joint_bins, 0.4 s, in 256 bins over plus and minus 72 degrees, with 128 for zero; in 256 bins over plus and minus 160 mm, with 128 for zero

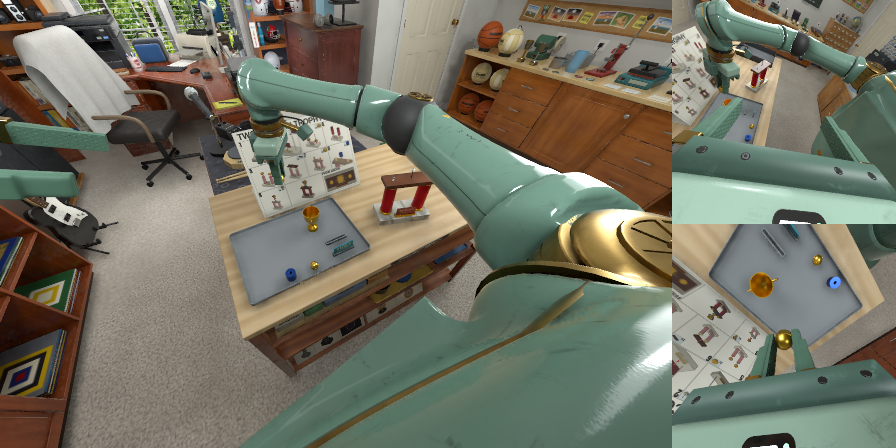R joints 89 27 -80 67 122 -116 26, 580 -197 260, 1 1 -100, -79 61 0, 22. L joints 74 38 -42 101 -81 88 -55, 429 58 487, -17 -92 -37, -98 12 15, 110. Torso joints 406. Camera 109 -44 619, 53 -38 -76, -58 -82 0

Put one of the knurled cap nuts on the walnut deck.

124 152 132 146 131 126 114 0 128 128 128 128 128 128 128 255 128
